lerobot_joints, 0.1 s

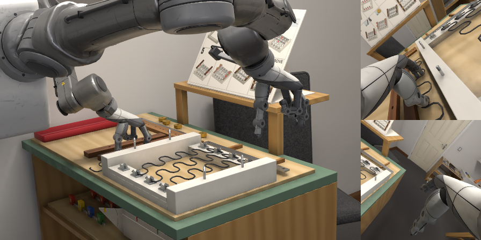R joints 54 103 -60 121 -108 48 -133, 505 -396 235, 0 0 -100, 100 -1 0, 104, tips 9 -10 133, 26 112 135, 7 113 135, -11 43 72. L joints 75 59 -125 133 5 -68 127, 489 192 38, 0 -1 -100, -100 -1 0, 63, tips 12 -11 134, 26 -90 135, 7 -90 135, -11 -44 71. Torso joints 751. Base. Camera -353 -1279 592, 55 79 -26, 81 -58 -5
{"right_j1.pos": 54.0, "right_j2.pos": 102.7, "right_j3.pos": -59.8, "right_j4.pos": 121.3, "right_j5.pos": -107.7, "right_j6.pos": 47.8, "right_j7.pos": -133.4, "right_grip.pos": 100, "right_thumb_x.pos": 8.7, "right_thumb_y.pos": -10.1, "right_thumb_z.pos": 133.0, "right_index_x.pos": 25.9, "right_index_y.pos": 112.2, "right_index_z.pos": 134.9, "right_middle_x.pos": 6.5, "right_middle_y.pos": 112.7, "right_middle_z.pos": 135.3, "right_ring_x.pos": -11.0, "right_ring_y.pos": 43.1, "right_ring_z.pos": 71.6, "left_j1.pos": 75.4, "left_j2.pos": 59.0, "left_j3.pos": -124.8, "left_j4.pos": 133.0, "left_j5.pos": 5.1, "left_j6.pos": -68.4, "left_j7.pos": 127.0, "left_grip.pos": 61, "left_thumb_x.pos": 12.1, "left_thumb_y.pos": -11.0, "left_thumb_z.pos": 133.9, "left_index_x.pos": 25.6, "left_index_y.pos": -90.1, "left_index_z.pos": 135.4, "left_middle_x.pos": 6.6, "left_middle_y.pos": -90.3, "left_middle_z.pos": 135.4, "left_ring_x.pos": -10.7, "left_ring_y.pos": -43.6, "left_ring_z.pos": 71.3, "t1.pos": 750.9, "forward.pos": 0.0, "left.pos": 0.0, "turn_left.pos": 0.0}

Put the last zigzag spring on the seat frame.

{"right_j1.pos": 54.0, "right_j2.pos": 102.7, "right_j3.pos": -59.8, "right_j4.pos": 121.3, "right_j5.pos": -107.7, "right_j6.pos": 47.7, "right_j7.pos": -133.4, "right_grip.pos": 100, "right_thumb_x.pos": 8.8, "right_thumb_y.pos": -9.9, "right_thumb_z.pos": 133.1, "right_index_x.pos": 25.9, "right_index_y.pos": 112.2, "right_index_z.pos": 134.9, "right_middle_x.pos": 6.5, "right_middle_y.pos": 112.7, "right_middle_z.pos": 135.4, "right_ring_x.pos": -10.8, "right_ring_y.pos": 43.1, "right_ring_z.pos": 72.3, "left_j1.pos": 75.4, "left_j2.pos": 59.0, "left_j3.pos": -124.8, "left_j4.pos": 133.1, "left_j5.pos": 5.1, "left_j6.pos": -68.4, "left_j7.pos": 127.0, "left_grip.pos": 51, "left_thumb_x.pos": 13.3, "left_thumb_y.pos": -16.9, "left_thumb_z.pos": 133.9, "left_index_x.pos": 25.6, "left_index_y.pos": -84.1, "left_index_z.pos": 135.5, "left_middle_x.pos": 6.5, "left_middle_y.pos": -84.3, "left_middle_z.pos": 135.4, "left_ring_x.pos": -10.7, "left_ring_y.pos": -43.3, "left_ring_z.pos": 71.2, "t1.pos": 750.9, "forward.pos": 0.2, "left.pos": 0.0, "turn_left.pos": 0.0}
